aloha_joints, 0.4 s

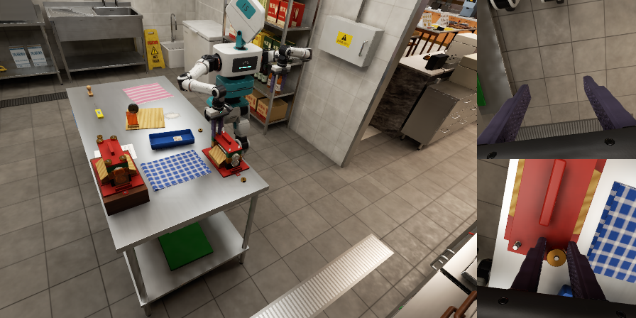R joints 83 55 -69 73 -99 102 8, 534 -426 153, 1 -1 -100, 14 -99 1, 32. L joints 108 36 -80 111 111 -103 79, 373 125 265, -1 0 -100, -1 100 0, 80. Torso joints 394. Base. Camera 1611 -1066 1005, -62 47 -63, 54 84 10
[1.879, 0.629, -1.405, 1.945, 1.942, -1.793, 1.387, 0.63, 1.440, 0.962, -1.210, 1.266, -1.732, 1.778, 0.131, 0.25, 0.394, 0.000, 0.000, 0.000]

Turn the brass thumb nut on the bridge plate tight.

[1.877, 0.627, -1.406, 1.940, 1.940, -1.793, 1.384, 0.63, 1.413, 1.048, -1.197, 1.364, -1.699, 1.787, 0.114, 0.24, 0.394, 0.000, 0.000, 0.000]
